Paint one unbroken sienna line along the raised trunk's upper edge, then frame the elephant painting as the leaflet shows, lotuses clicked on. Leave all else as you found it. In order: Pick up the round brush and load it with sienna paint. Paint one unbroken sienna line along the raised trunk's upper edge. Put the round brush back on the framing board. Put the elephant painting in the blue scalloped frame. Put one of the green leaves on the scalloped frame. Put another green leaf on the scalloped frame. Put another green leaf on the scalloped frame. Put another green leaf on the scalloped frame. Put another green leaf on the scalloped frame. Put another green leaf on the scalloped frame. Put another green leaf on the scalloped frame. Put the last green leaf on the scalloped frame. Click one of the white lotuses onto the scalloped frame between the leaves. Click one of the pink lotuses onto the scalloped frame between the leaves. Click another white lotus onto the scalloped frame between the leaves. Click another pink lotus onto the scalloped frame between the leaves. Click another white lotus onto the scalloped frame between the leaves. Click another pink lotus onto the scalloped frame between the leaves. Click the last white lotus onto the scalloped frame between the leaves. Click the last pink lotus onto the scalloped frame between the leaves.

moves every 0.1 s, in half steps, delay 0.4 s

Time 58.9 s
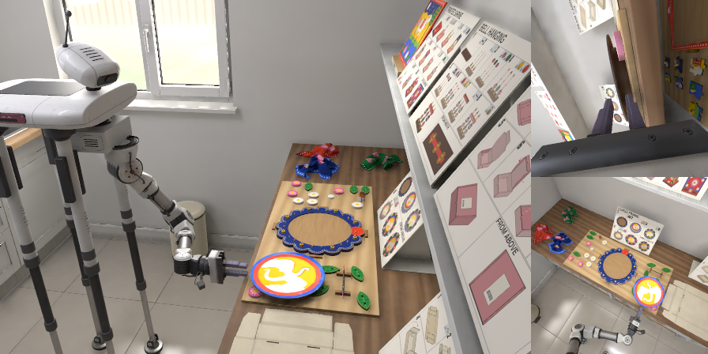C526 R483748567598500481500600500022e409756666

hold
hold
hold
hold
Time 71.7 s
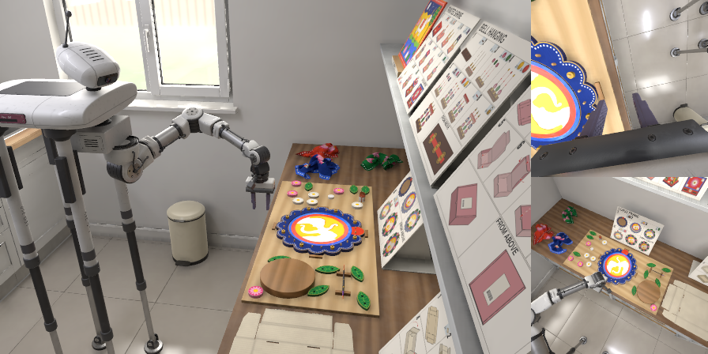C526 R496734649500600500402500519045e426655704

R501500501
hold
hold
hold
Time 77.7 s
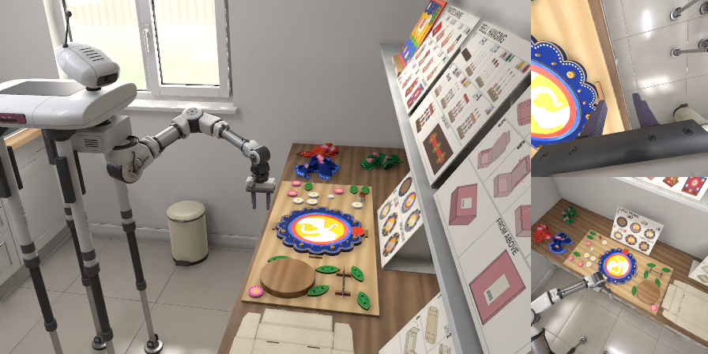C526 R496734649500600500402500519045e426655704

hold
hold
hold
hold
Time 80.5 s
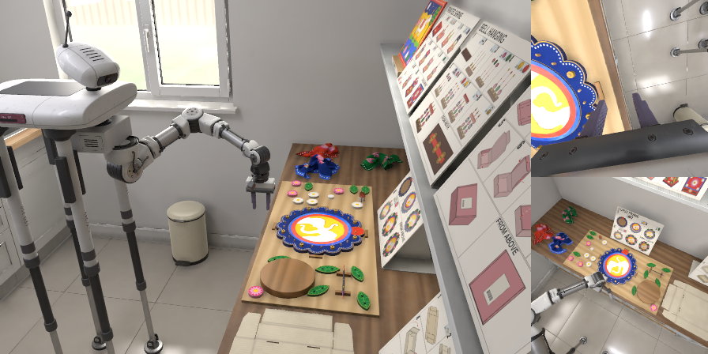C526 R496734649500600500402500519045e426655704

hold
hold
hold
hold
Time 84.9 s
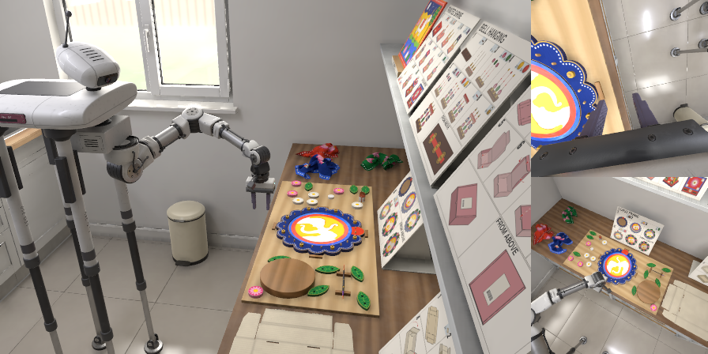C526 R496734649500600500402500519045e426655704

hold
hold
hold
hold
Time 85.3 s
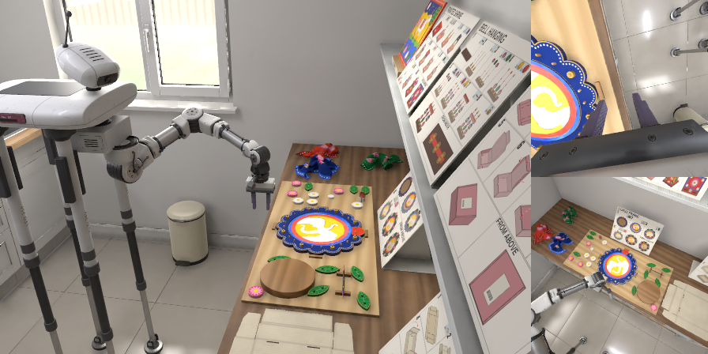C526 R496734649500600500402500519045e426655704

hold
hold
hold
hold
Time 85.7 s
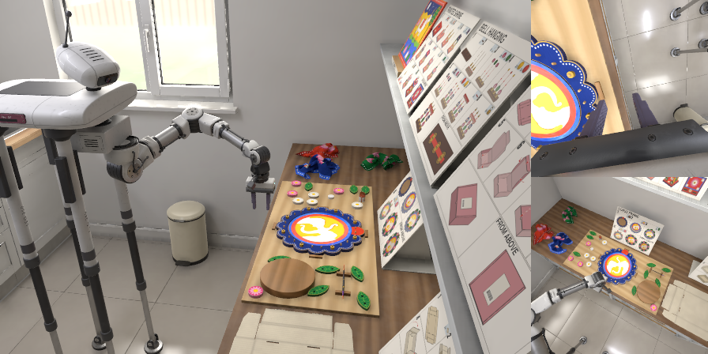C526 R496734649500600500402500519045e426655704

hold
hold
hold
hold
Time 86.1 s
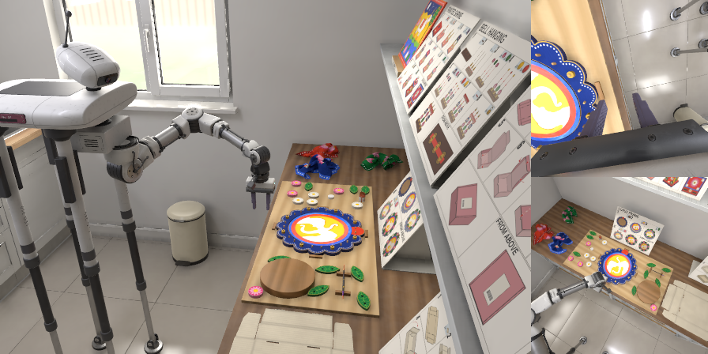C526 R496734649500600500402500519045e426655704

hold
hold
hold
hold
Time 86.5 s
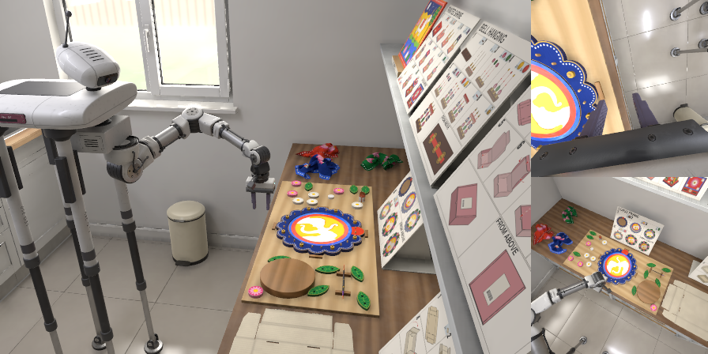C526 R496734649500600500402500519045e426655704

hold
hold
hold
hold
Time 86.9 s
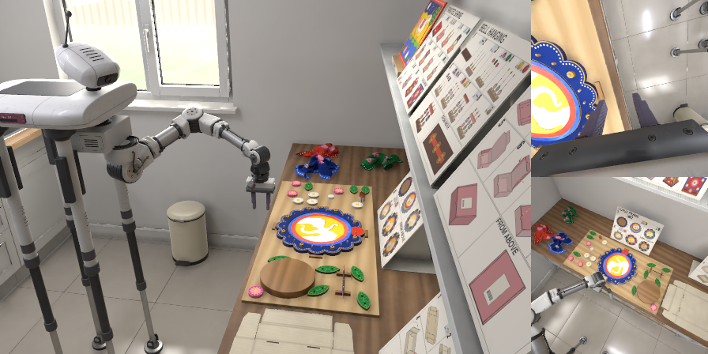C526 R496734649500600500402500519045e426655704

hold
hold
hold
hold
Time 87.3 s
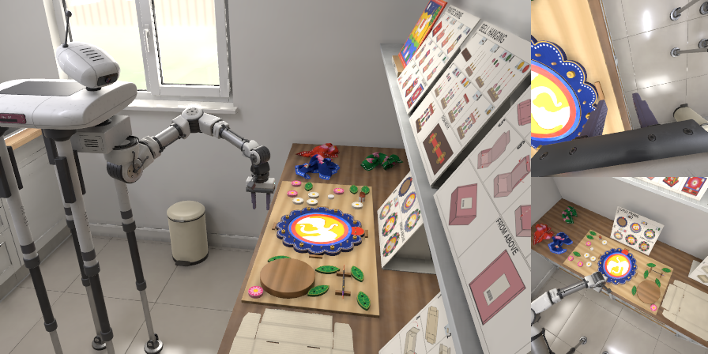C526 R496734649500600500402500519045e426655704

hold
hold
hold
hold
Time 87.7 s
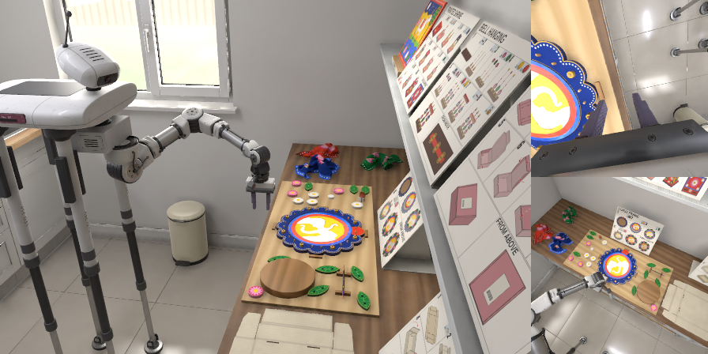C526 R496734649500600500402500519045e426655704

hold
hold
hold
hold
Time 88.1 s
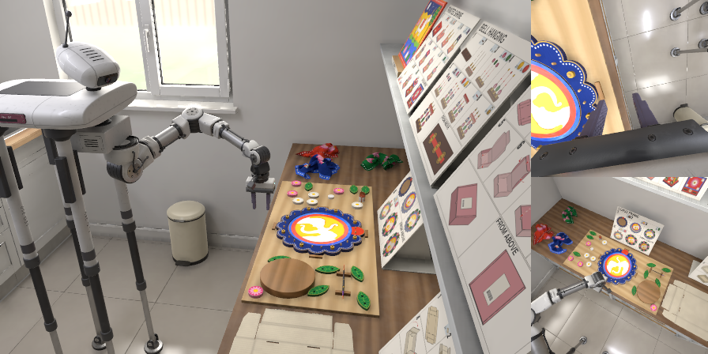C526 R496734649500600500402500519045e426655704

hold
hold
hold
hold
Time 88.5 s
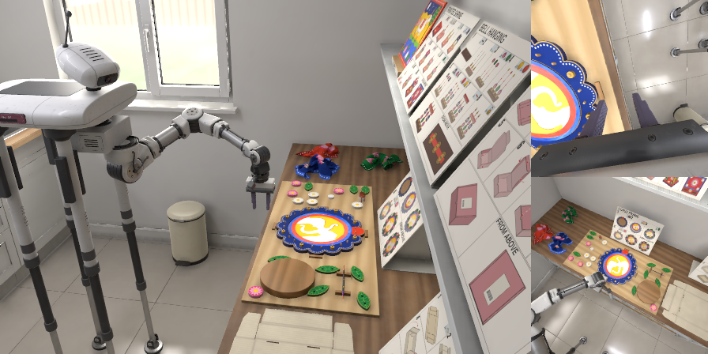C526 R496734649500600500402500519045e426655704

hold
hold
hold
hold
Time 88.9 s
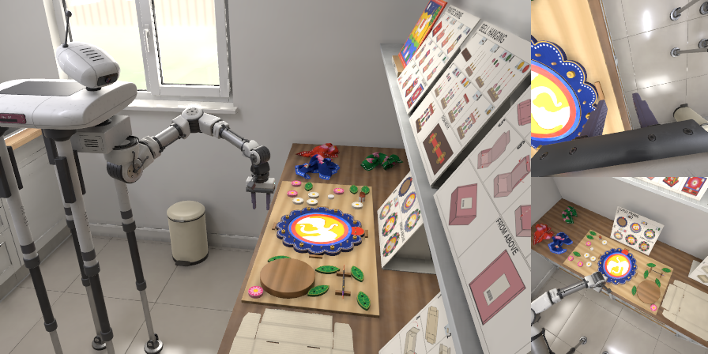C526 R496734649500600500402500519045e426655704

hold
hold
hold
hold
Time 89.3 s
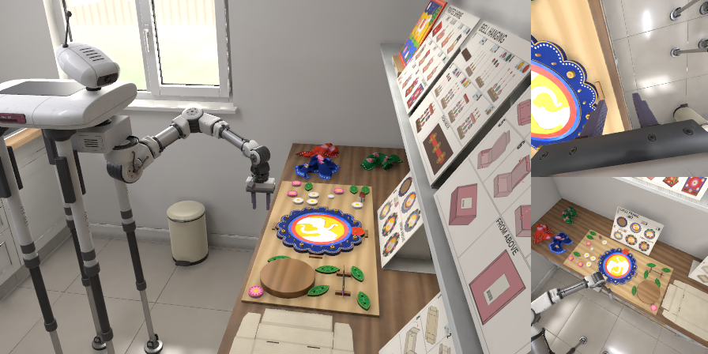C526 R496734649500600500402500519045e426655704

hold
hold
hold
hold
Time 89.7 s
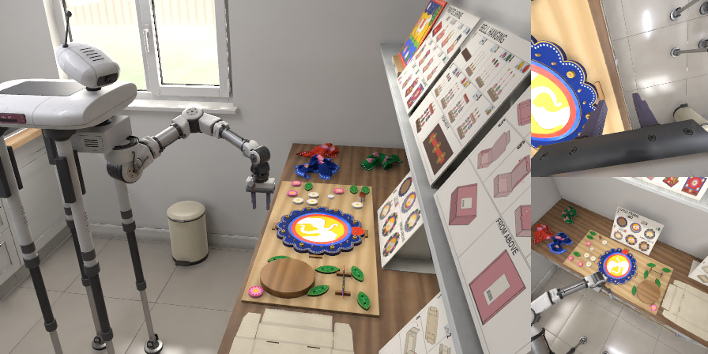C526 R496734649500600500402500519045e426655704

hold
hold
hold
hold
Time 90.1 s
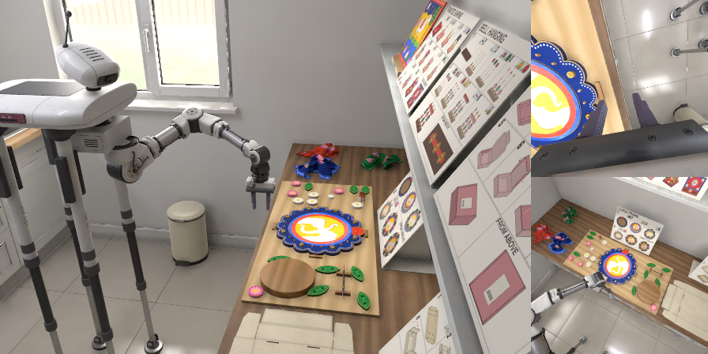C526 R496734649500600500402500519045e426655704

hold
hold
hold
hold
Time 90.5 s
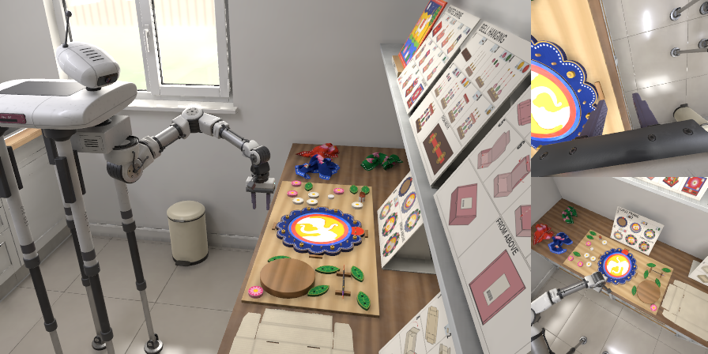C526 R496734649500600500402500519045e426655704

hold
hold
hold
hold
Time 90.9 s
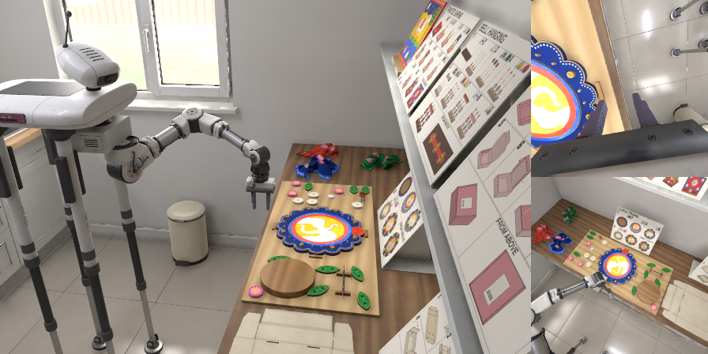C526 R496734649500600500402500519045e426655704

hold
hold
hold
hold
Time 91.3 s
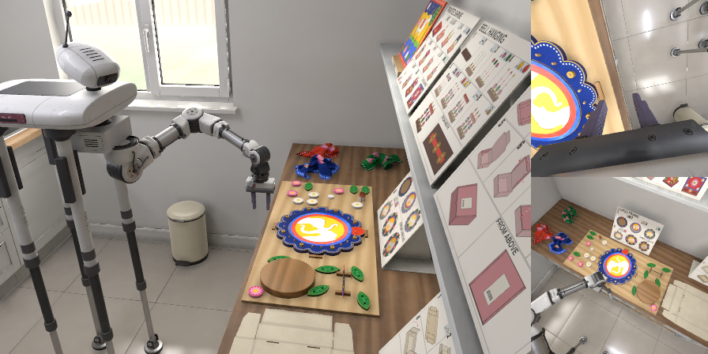C526 R496734649500600500402500519045e426655704

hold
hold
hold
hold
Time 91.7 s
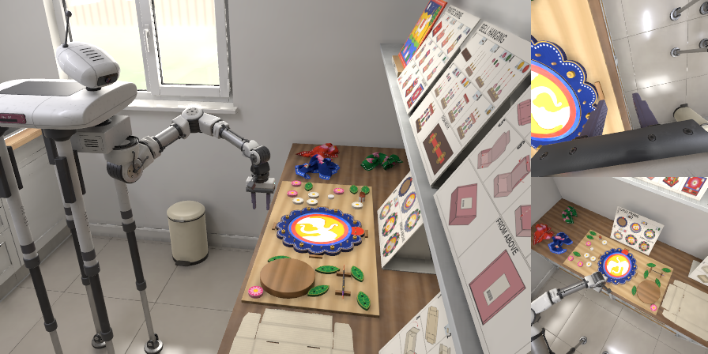C526 R496734649500600500402500519045e426655704

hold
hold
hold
B502501500
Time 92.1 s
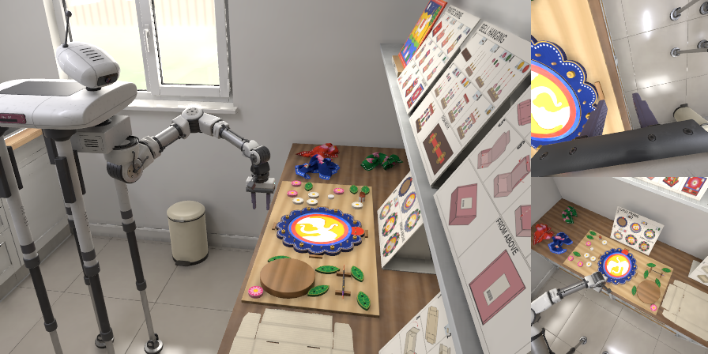C526 R496734649500600500402500519045e426655704

B507505500
B515511500
B524518499
B532524499
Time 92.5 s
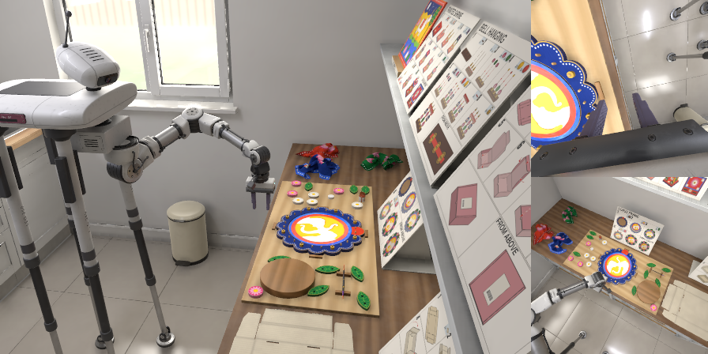C526 R496734649500600500402500519045e426655704

B540529499
B546534499
B552538498
B555540498
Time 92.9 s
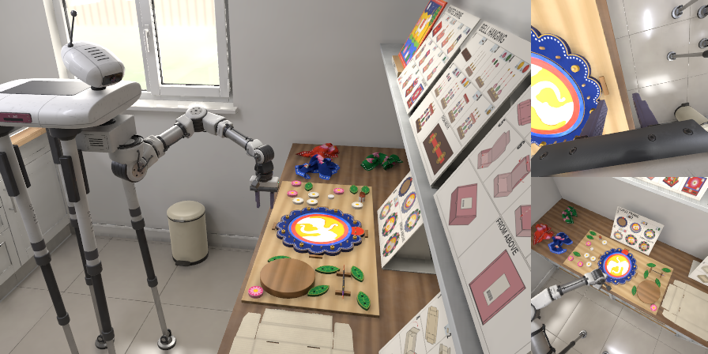C526 R501733652500600500402500519045e432655707

R501502501 B558542499
B559543499
B559543498
B556541498
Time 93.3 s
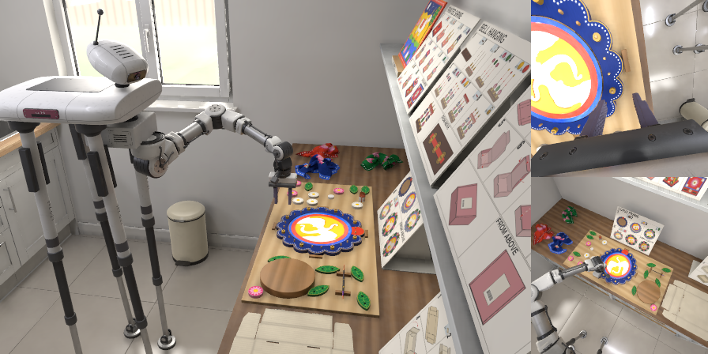C526 R521734661500600500402500520045e452655716

B553538499
B548535499
B542531499
B535526499
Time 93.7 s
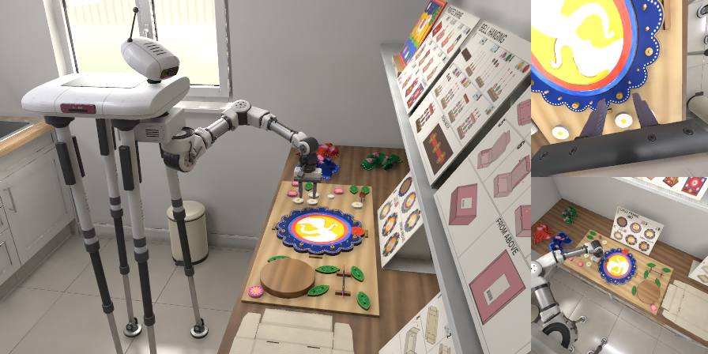C526 R548734673500600500402500520045e479655728

B527520499
B518513499
B509506500
hold
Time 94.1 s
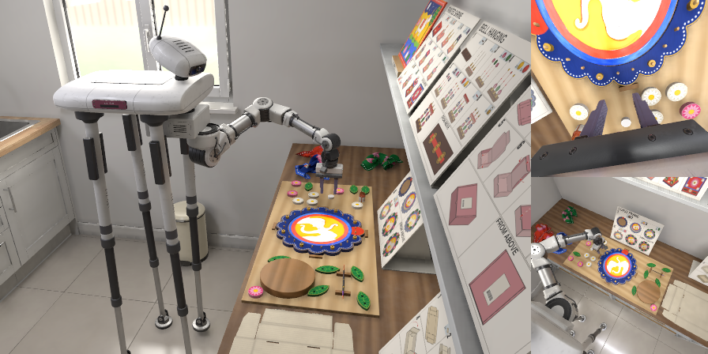C526 R573734683500600500402500520045e505655740

hold
hold
hold
hold
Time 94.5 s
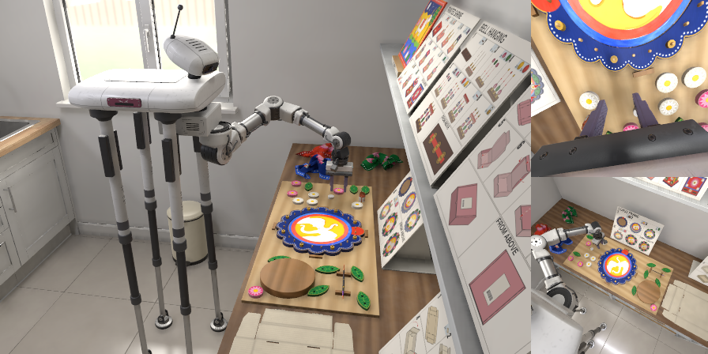C526 R580734686500600500402500521045e511655742

hold
hold
hold
hold
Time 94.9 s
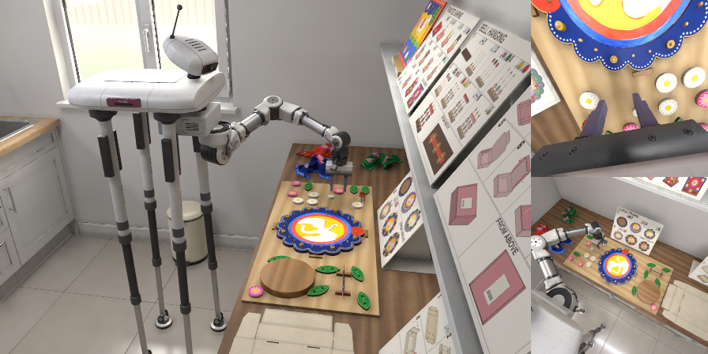C526 R580734686500600500402500521045e510655742

hold
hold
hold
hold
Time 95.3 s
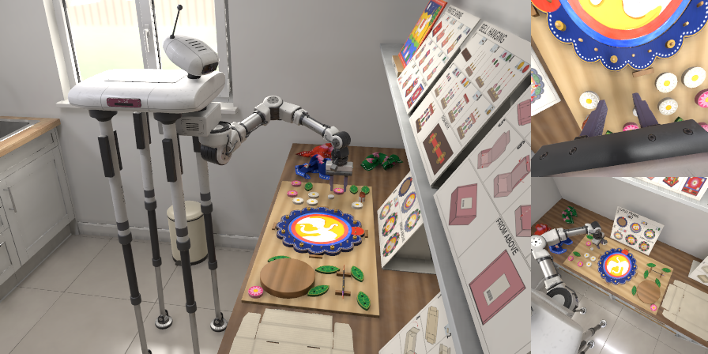C526 R580734686500600500402500521045e510655742

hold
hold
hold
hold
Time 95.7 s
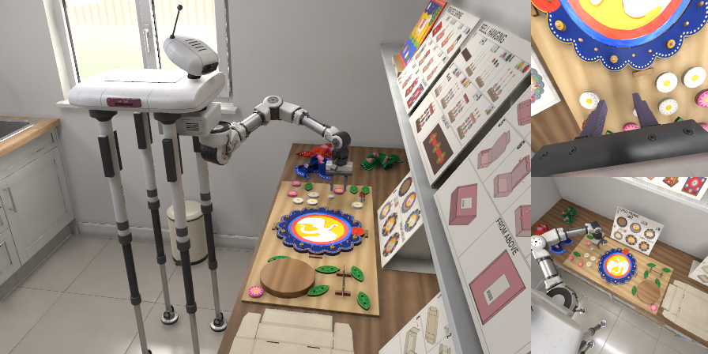C526 R580734686500600500402500521045e511655742

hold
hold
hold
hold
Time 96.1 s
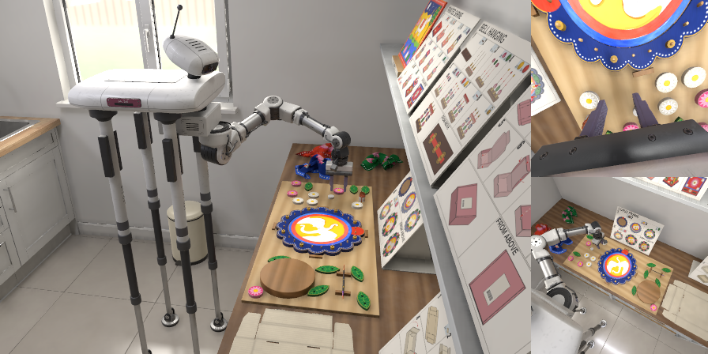C526 R580734686500600500402500521045e511655742

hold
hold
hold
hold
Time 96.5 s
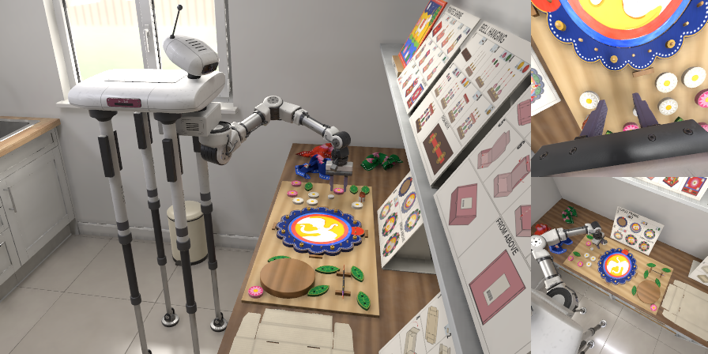C526 R580734686500600500402500521045e511655742

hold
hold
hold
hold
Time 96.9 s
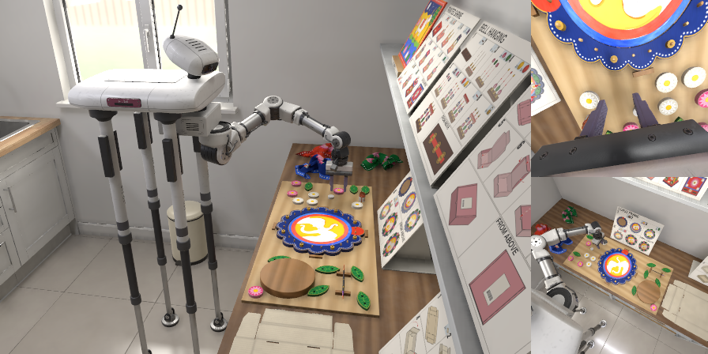C526 R580734686500600500402500521045e511655742

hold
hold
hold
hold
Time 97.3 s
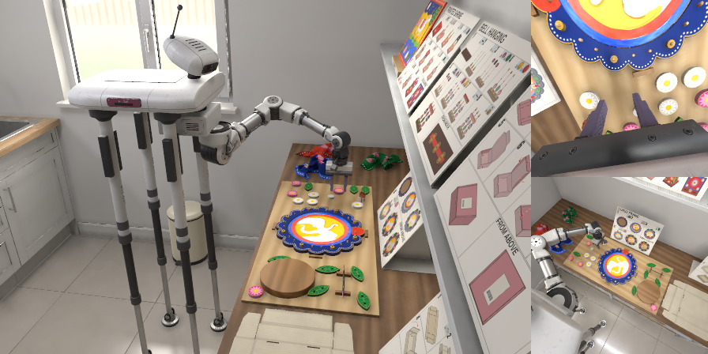C526 R580734686500600500402500521045e511655742

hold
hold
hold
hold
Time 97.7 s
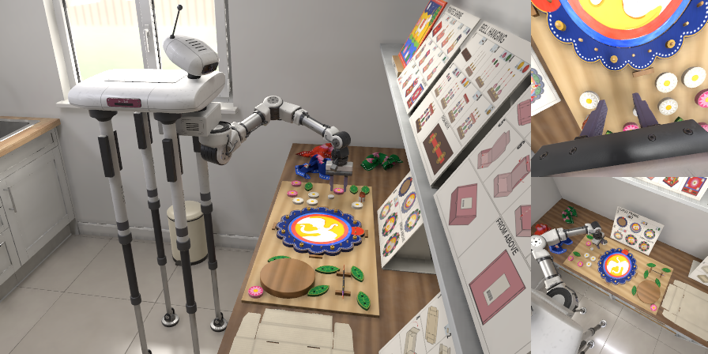C526 R580734686500600500402500521045e511655742

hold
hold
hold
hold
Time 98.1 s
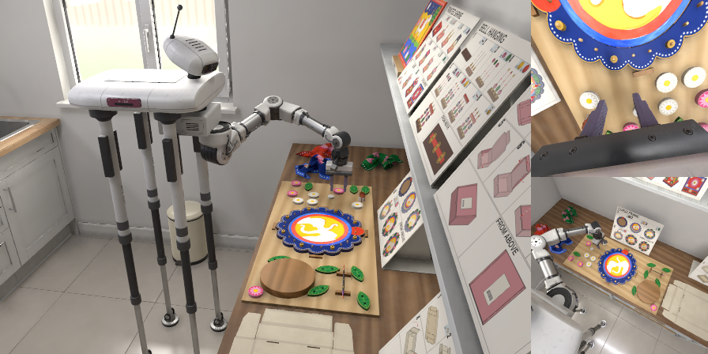C526 R580734686500600500402500521045e511655742

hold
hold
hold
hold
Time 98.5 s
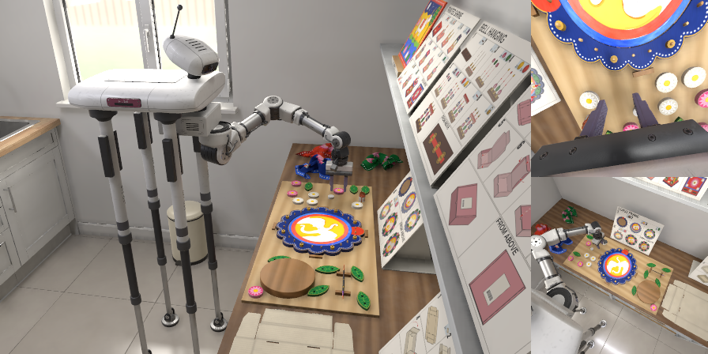C526 R580734686500600500402500521045e511655742

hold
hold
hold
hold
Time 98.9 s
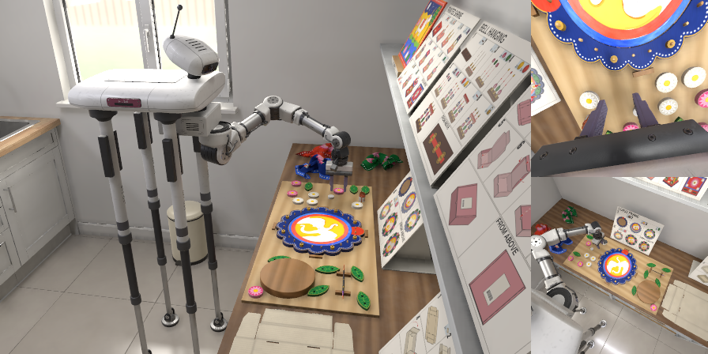C526 R580734686500600500402500521045e511655742

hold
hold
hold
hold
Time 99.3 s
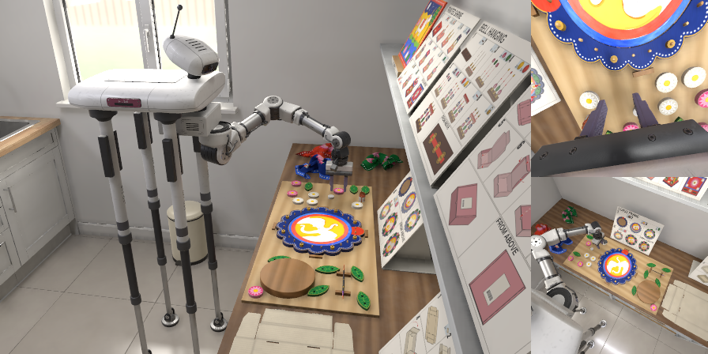C526 R580734686500600500402500521045e511655742

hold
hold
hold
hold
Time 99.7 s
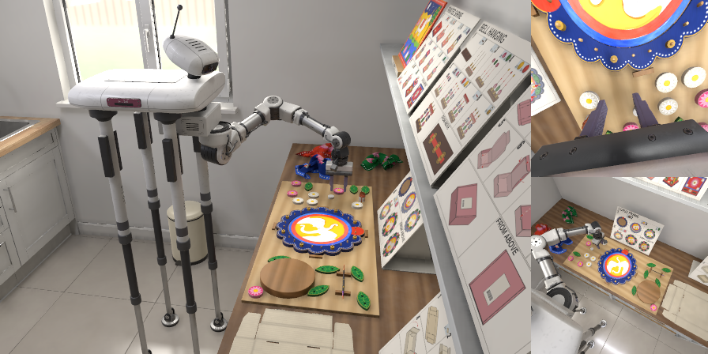C526 R580734686500600500402500521045e511655742

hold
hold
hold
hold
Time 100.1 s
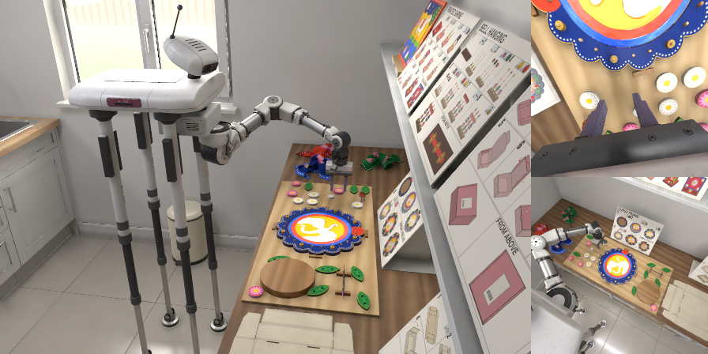C526 R580734686500600500402500521045e511655742

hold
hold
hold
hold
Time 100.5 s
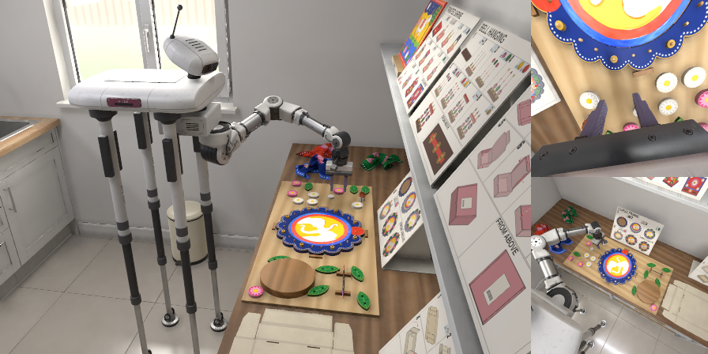C526 R580734686500600500402500521045e511655742

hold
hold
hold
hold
